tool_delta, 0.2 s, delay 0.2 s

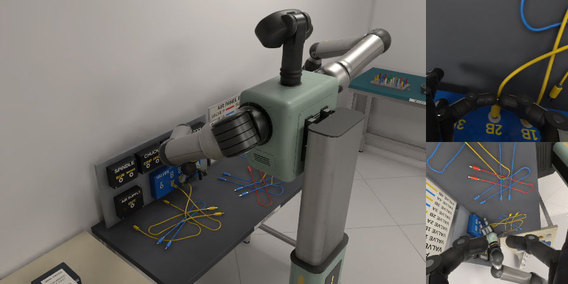R 334 731 1672, -50 82 -29, 49 0 -87, 20, tips 0 -20 129, 23 99 132, 0 18 131, -23 103 129. L -140 1019 1496, -18 97 16, -57 3 -82, 1, tips 0 11 129, 23 -77 145, 0 -8 132, -23 -77 145. Base. Camera 1077, -1 47 88, 100 2 0

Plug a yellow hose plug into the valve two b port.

R500499500t500500500i500505495m500500500r500500500 L493501501499499493499t500502499i500482489m500498497r500484492 B500500500
